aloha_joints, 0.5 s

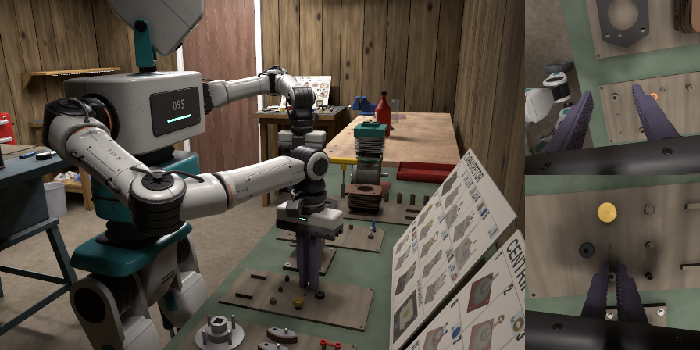R joints 70 23 -76 84 -109 94 159, 502 -98 12, 0 0 -100, -98 19 0, 12. L joints 104 64 -105 124 -86 84 -29, 372 264 96, 0 0 -100, 100 3 0, 58. Torso joints 391. Base. Camera 732 -863 480, -38 88 -28, 92 39 -3
[1.822, 1.112, -1.841, 2.162, -1.504, 1.471, -0.511, 0.45, 1.229, 0.397, -1.324, 1.467, -1.896, 1.642, 2.782, 0.09, 0.391, 0.000, 0.000, 0.000]

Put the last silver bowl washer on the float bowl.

[1.822, 1.113, -1.841, 2.162, -1.504, 1.471, -0.511, 0.45, 1.277, 0.405, -1.294, 1.495, -1.855, 1.702, 2.797, 0.09, 0.391, 0.000, 0.000, 0.000]
